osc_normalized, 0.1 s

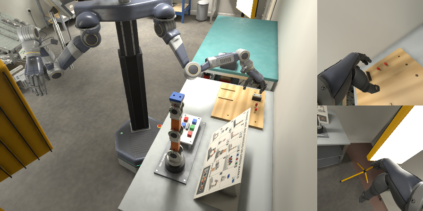R 348 -437 400, 0 0 -100, 100 0 0, 96, tips 15 -12 123, 21 106 124, 4 106 125, -13 107 122, -28 104 102. L 369 693 164, 0 -1 -100, -57 -82 1, 79, tips 15 0 124, 24 -94 126, 6 -94 125, -10 -40 66, -21 -39 59. Base. Camera 1245 -67 972, -73 14 -67, 22 98 -3

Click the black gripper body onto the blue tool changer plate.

[0.000, 0.000, 0.000, 0.000, 0.000, 0.000, -1.00, 0.000, 0.000, 0.000, 0.000, 0.000, 0.000, 0.000, 0.000, 0.000, 0.000, 0.000, 0.000, 0.000, 0.000, 0.000, -0.058, 0.114, -0.078, 0.000, 0.000, 0.000, -0.64, 0.000, 0.000, 0.000, 0.000, 0.000, 0.000, 0.000, 0.000, 0.000, 0.000, 0.000, 0.000, 0.000, 0.000, 0.000, 0.000, 0.000, 0.000]
